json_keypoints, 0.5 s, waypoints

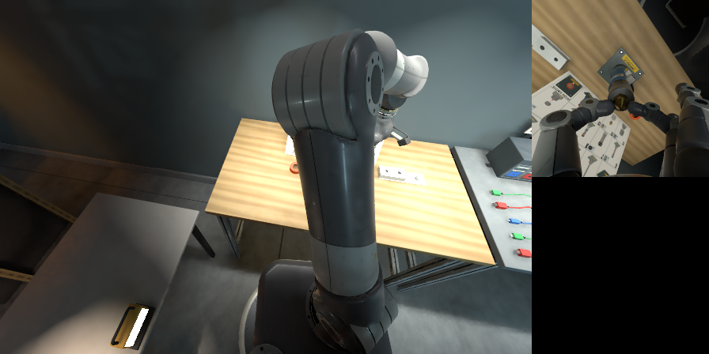R 523 -125 1049, 0 0 -100, -60 80 0, 20, tips 0 -21 159, 30 99 175, 0 21 161, -30 99 175. Base. Head 4 55. Camera 12 162 1605, 58 4 -82, 7 -100 0
{"arm": {"points": [522.2, -125.4, 1169.4, 534.4, -141.2, 1049.4, 510.6, -109.5, 1049.4], "thumb": [0.0, -21.5, 158.7], "index": [30.3, 99.0, 175.0], "middle": [0.0, 21.5, 161.2], "ring": [-30.3, 99.2, 174.9]}, "base": [0.0, 0.0, 0.000], "head": [0.073, 0.955]}

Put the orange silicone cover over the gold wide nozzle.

{"arm": {"points": [521.8, -125.6, 1186.0, 539.1, -147.7, 1066.0, 505.0, -103.4, 1066.0], "thumb": [0.0, -30.0, 157.7], "index": [30.3, 119.3, 161.3], "middle": [0.0, 28.7, 160.1], "ring": [-30.3, 115.6, 164.2]}}
